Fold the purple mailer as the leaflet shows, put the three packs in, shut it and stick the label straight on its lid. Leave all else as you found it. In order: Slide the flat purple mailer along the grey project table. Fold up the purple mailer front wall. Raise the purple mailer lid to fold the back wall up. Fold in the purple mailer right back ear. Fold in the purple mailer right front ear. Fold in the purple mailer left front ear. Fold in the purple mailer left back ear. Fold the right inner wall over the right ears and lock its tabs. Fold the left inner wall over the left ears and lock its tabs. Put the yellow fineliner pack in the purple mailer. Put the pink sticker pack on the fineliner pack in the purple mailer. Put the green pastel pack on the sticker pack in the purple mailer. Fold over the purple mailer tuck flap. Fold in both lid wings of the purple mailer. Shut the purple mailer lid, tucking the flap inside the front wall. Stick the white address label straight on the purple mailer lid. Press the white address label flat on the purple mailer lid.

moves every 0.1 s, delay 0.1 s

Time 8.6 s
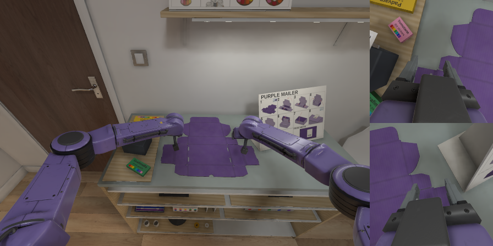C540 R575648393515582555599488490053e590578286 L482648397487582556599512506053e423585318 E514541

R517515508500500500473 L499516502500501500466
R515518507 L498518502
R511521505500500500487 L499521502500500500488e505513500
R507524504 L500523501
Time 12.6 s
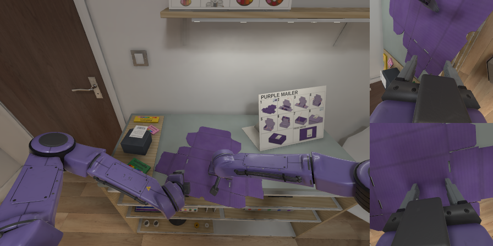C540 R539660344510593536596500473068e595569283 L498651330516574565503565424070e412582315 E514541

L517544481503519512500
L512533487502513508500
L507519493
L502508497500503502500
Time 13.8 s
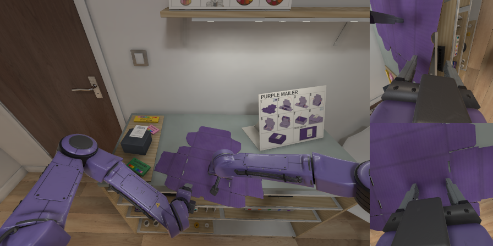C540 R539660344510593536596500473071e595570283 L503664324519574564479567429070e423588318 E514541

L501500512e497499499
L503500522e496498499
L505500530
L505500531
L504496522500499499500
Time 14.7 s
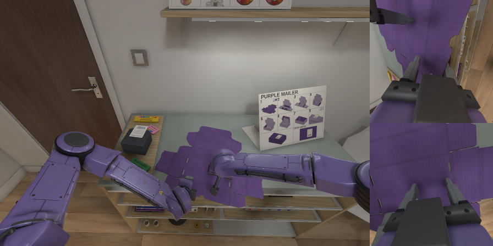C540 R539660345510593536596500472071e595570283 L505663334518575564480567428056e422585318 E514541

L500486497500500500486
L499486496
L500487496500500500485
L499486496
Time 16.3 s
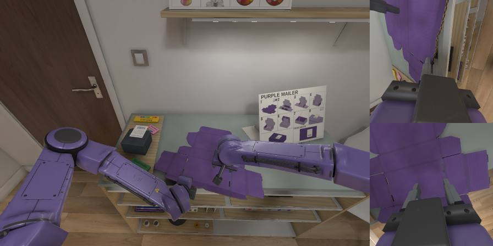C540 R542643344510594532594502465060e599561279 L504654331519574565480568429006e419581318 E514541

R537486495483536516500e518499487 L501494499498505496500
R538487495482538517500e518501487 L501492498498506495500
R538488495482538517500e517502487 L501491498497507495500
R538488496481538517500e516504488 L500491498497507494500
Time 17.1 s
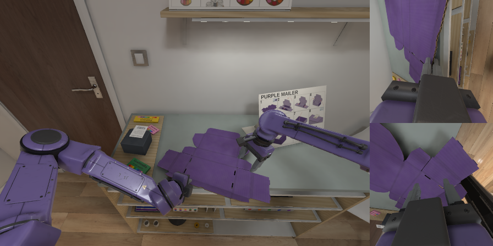C540 R563634341487599496544502410060e609561271 L504650330533574559478567429006e409578313 E514541

R537487498482538517500e513509490 L501492499497507495500
R537487499482538517500 L501493500497506496500
R536487500482538518500 L500494500497505496500
R534490503482537518500 L500496500
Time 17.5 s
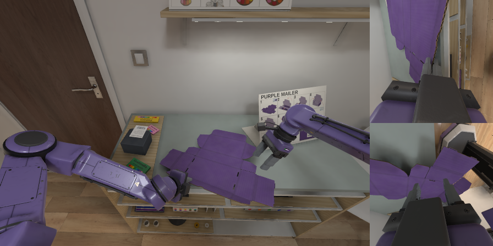C540 R576630341463592486500485401060e614563267 L504647330542573554476566429006e403577310 E514541

R530494507482537519500
R525501511483536521500
R521507515484536522500
R516513520486536524500e504531499
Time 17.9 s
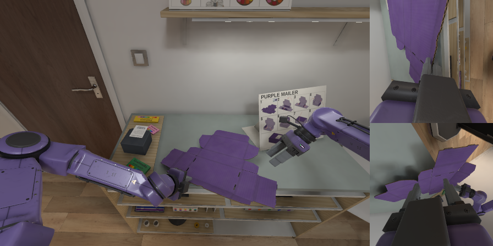C540 R586627342440579489466463413060e616567266 L504646330545573552475566429006e402576309 E514541

R513518524487536524500e503536501
R511522526488536525500e502537500
R511524528488536525503
R512525529488536526500
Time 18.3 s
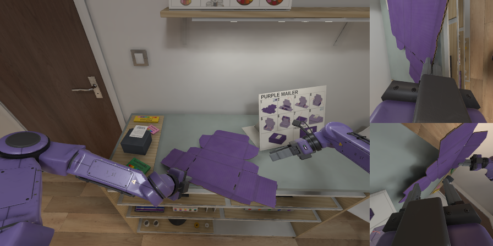C540 R590631348422563504451443434060e617577267 L504646330545573552475566429006e401576309 E514541

R512525529488536526500
R513526529488536526500
R513525528489535524500
R510519521492526518500
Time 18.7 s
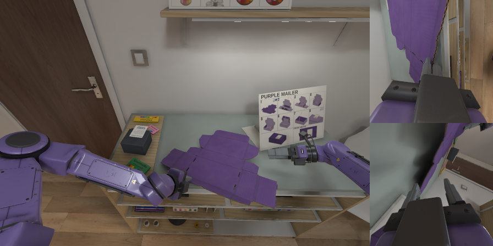C540 R594639358414539532451419467063e616588266 L504646330545573552475566429006e401576309 E514541

hold
hold
hold
hold
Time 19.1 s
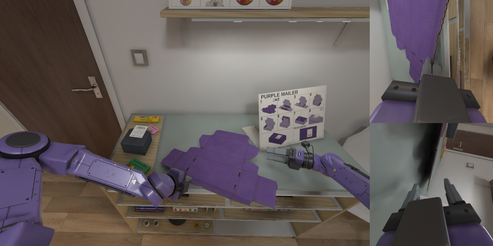C540 R597644363417529549459410484063e616593265 L504646330545573552475566429006e401576309 E514541

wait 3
L500500499
hold
hold
R489504507 L500501499
R478507513
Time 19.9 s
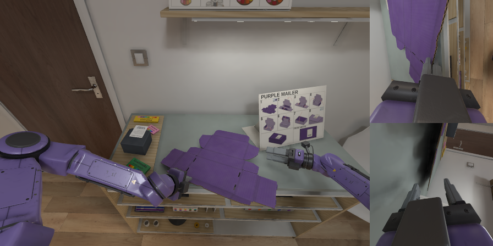C540 R597644363418529549459410484063e616593265 L504646330545573552475566429006e401576309 E514541

R468511519
R466511520500500500495
R474504516
R484495510500501500478
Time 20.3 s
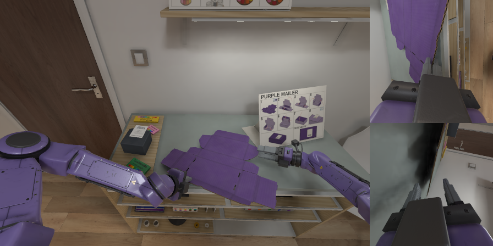C540 R589647368417528549459410484058e612595269 L504646330545573552475566429006e401576309 E514541

R492483506
R493474503500500500480
R492467502
R490465500500500500484
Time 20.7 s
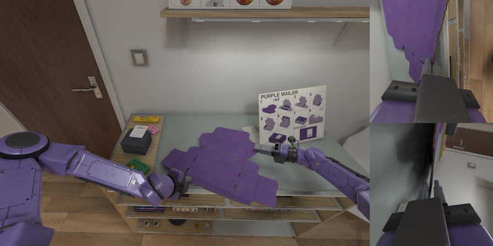C540 R584644371418529549459410484016e612592270 L504646330545573552476566429006e401577309 E514541

R490468498e514480489
R494473496501500499500e513483489
R493478494507498498500e512491487 L502502500500501501500
R492481492514496496500 L503506501501500503500
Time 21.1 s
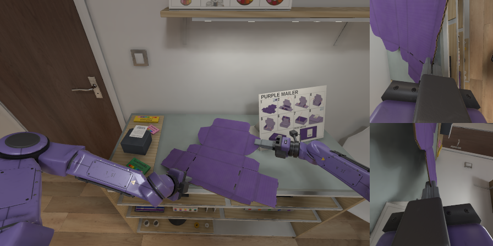C540 R582633371418529550459410484002e616585267 L504646330545573552476566429006e401577309 E514541

R491484486524494493500 L504509502502500504500
R489485480532492491500 L505511501503500506500
R487489469540491490500 L505513500504500507500
R484492460546490488500 L505514499505500509500e523508513
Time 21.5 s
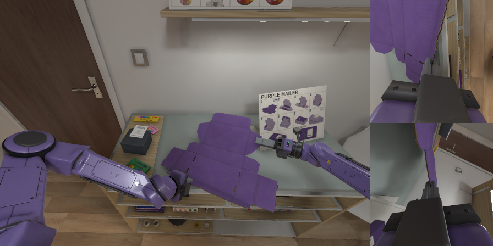C540 R580627367418522553453421460002e621584261 L505649330542574553472566430006e404577310 E514541

R482495452550491487500 L505514499505500509500
R479498447551491484500 L505513500505500508500
R476500443551492482500 L504511500504500507500
R473502441550492480500 L503508500502500506500
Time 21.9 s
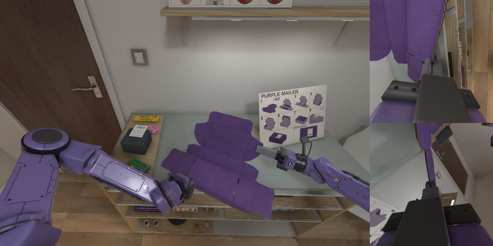C540 R575625353416507553449460424002e627588248 L506653329535575556466566433006e410578314 E514541

R471505441548493477500 L502505500
R470507443546493475500 L502503501
R470513446543494474500 L502501501499500501500
R471519449541494474500
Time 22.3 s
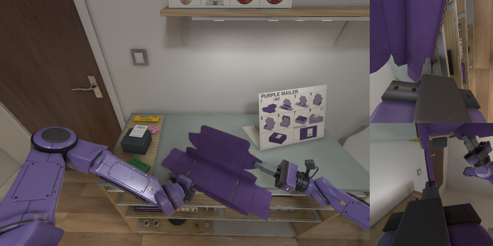C540 R566625335413499550451517415002e631591235 L506654330532576557463565434006e414579316 E514541

R474525456537495476500
R479527463533496479500 L502500502499500500500
R484526472526497483500
R488523479520497486500
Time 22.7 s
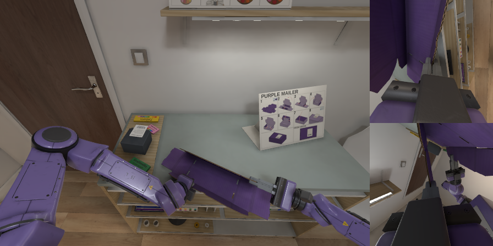C540 R559632321412502547464561430002e633591227 L506655330531576557463565433006e415578316 E514541

R492516487512498491500
R496510493506498495500
hold
hold
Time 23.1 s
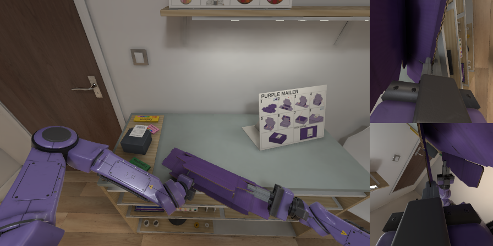C540 R557636317411503546472574439002e633592224 L506655330531576556462564433006e415578316 E514541

hold
R500501501498499501500 L501500500499500500500
R504494508491500505500 L501499501496500502500
R509486516482500511500 L501498502492500504500
R515479527472501517500 L502498504485500508500
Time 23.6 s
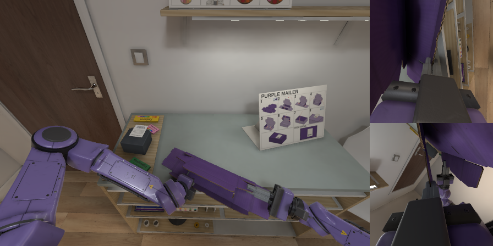C540 R557636317411504546471573438002e633592225 L507654330531577556462564433006e415578316 E514541

R520476536465502522500e498498516 L503497506479499512500
R524478544460503524500e496500522 L504497508474499515500e520478506
R528482550457504526500 L505496508471499516500e526483507
R530489553455504526500 L505497508471499516500e528488507
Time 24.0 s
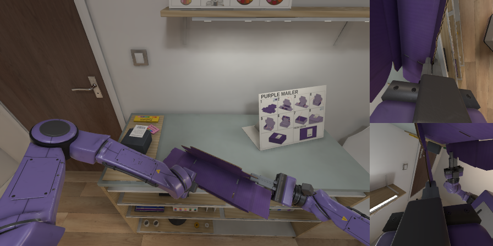C540 R562629327411501546459543420002e633592230 L507654331522589540456546423006e418573317 E514541

R531497555454505525500 L505498507472499515500e530493507
R529505553456505523500 L505499506476499513500e527497506
R526511548459504521500 L504500505480499510500
R522515540464504517500 L503501504487500507500
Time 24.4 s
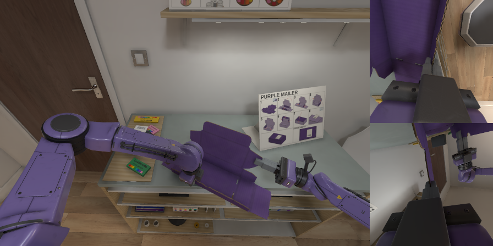C540 R570626341413499549451496413002e630593240 L508654334508599515452517414006e427570320 E514541

R517516532470503514500
R512514523478502510500
R508510514486501506528
R509507504
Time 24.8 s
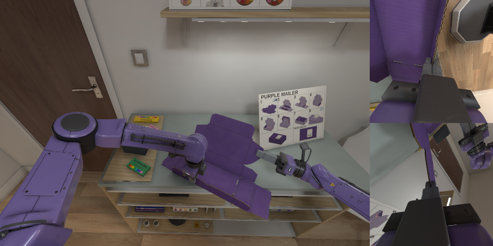C540 R577629353414501552453456423002e626593249 L509653334501600501451501413006e431570320 E514541

R516502496496501501521
R528500485499500499500
R537500478502499497495
R533503477510495491500
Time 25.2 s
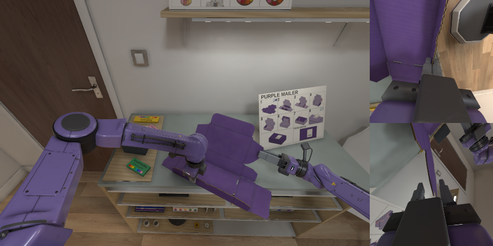C540 R581631354415503552455447428040e626593249 L509653334501600501451501413006e431570320 E514541

R522507481518491484496
R509510486526488478500
R502511490530486474496
R498512492532485472500
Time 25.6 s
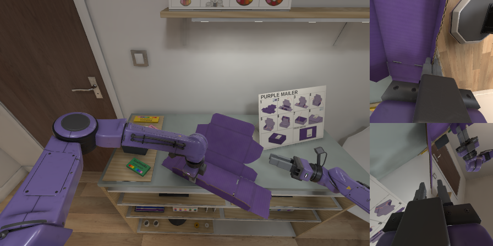C540 R590633347412507547454466418031e627592247 L509653334501600501451501413006e431570320 E514541

R497513493532485471496
R497513493532485471500e500499502
R498513493532485471497
R499513494533484471500
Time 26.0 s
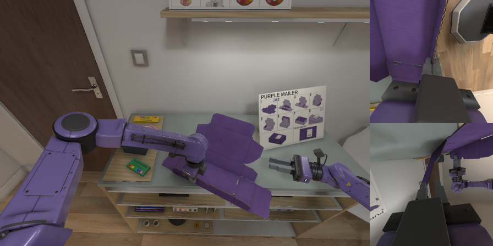C540 R589637345409520537464510407023e627591249 L509653334501600501451501413006e431570320 E514541

R499513494533484471496
R499513495533484471500
R499513495532485471496
R499513496533485471500
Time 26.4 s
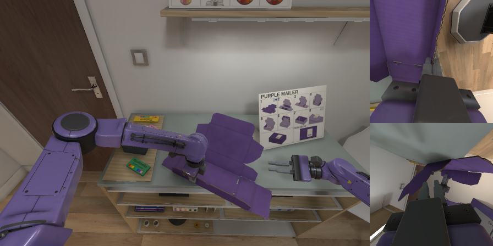C540 R589640343411534532486546412016e627590248 L509652334501600501451501413006e431570320 E514541

R499513496533485471497
R500513496533485471500e506498484
R500512496532485471500
R501512497532485471500
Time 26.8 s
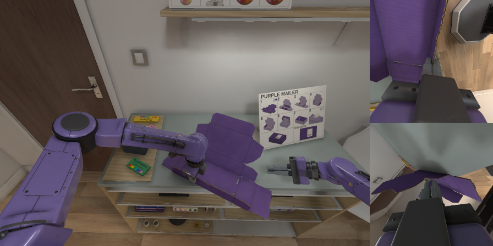C540 R588644341420550534522576438008e629588244 L509652334501600501451501413006e431570320 E514541

R501511497531485473492
R500507498523489480500
hold
hold
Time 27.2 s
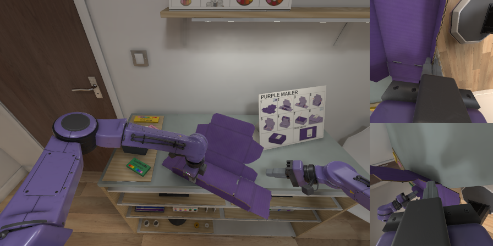C540 R589648340431560541552580471000e631588239 L509653334501600501451501413006e431570320 E514541

hold
hold
hold
R491509506
R483517512499500502500
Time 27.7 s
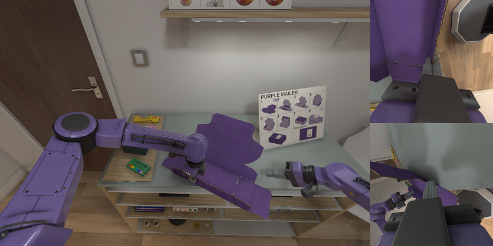C540 R588649340432560542556579475000e631588238 L509653334501600501451501413006e431570320 E514541

R475525516498500503500
R473525516
R479516507500501501500
R487504495502501499500
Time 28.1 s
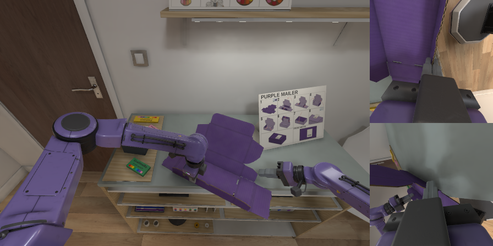C540 R582655344431559541554580474000e629591244 L509653334501600501451501413006e431570320 E514541

R491495485506500495500
R490490481510500490500e510491474
R485488481512501485500
R479487484512502482500
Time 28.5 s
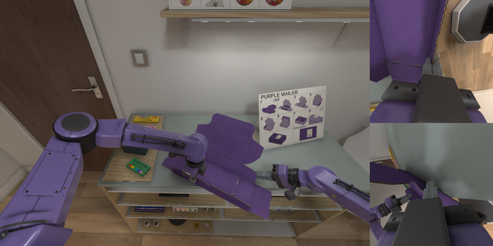C540 R578655341434560544557579478000e630590241 L509653334501600501451501413006e431570320 E514541

R474487488509502482500 L499503500500499500500
R469488493506503484500
R468491499501503486500
R468494504497504487500
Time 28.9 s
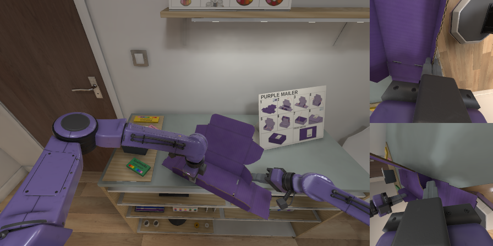C540 R573652337445566552569570484000e632583237 L509653335501600501451501413006e431570320 E514541

R472496509494504488500e489485534
R477498514493505489500
R480501518493504490500
R482503521493504491500
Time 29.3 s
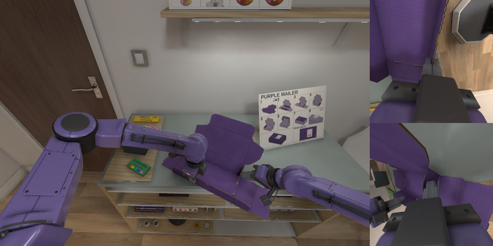C540 R562650339459575551579558478000e629578246 L509653334501600501451502413006e431570320 E514541

R484507522493504491500
R488510522493504492500
R492511519494503492500
R495510514494503493500
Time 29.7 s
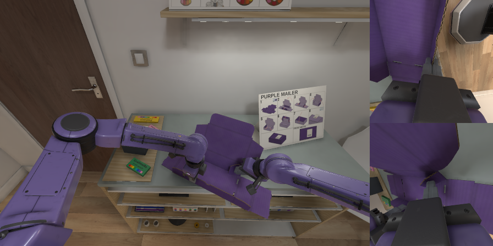C540 R557651345469583547583548471000e623575258 L509653334501600501452502412005e431570320 E514541

R497507509496502495500
hold
hold
R500499499
